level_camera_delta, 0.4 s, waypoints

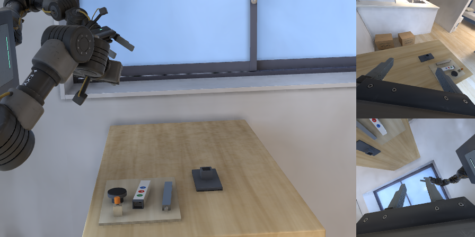R -201 229 1337, -4 39 92, -98 -21 5, 50. L -206 225 1880, 79 51 -35, -45 8 -89, 110. Base. Camera 1367, -1 25 97, 100 3 0

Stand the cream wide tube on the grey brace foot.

R541535521495526548500 L501500500 B500500500
